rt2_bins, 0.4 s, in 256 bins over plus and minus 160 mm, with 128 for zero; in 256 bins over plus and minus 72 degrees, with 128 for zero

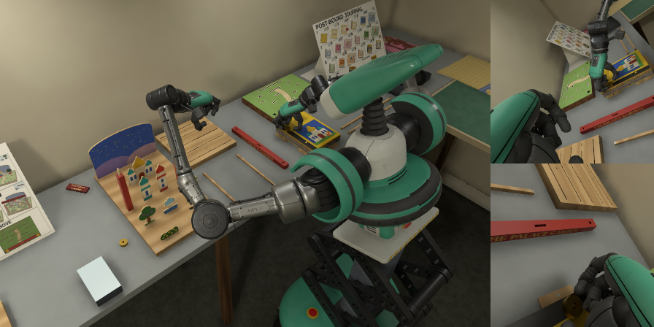R 489 -79 31, -1 -2 -100, 79 62 -2, 20, tips 17 22 106, 17 71 108, 6 43 74, -10 40 66, -21 39 60. L 480 286 262, 6 -26 -96, -23 94 -26, 17, tips 17 -24 106, 17 -69 108, 7 -43 74, -10 -40 66, -21 -39 59. Base. Camera -327 832 992, 56 -47 -68, -65 -76 0

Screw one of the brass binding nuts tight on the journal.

0 128 129 128 129 128 193 203 128 128 128 128 128 128 128 128 128 128 128 128 128 128 128 128 128 128 128 128 128 210 128 128 128 128 128 128 128 128 128 128 128 128 128 128 128 128 128 128
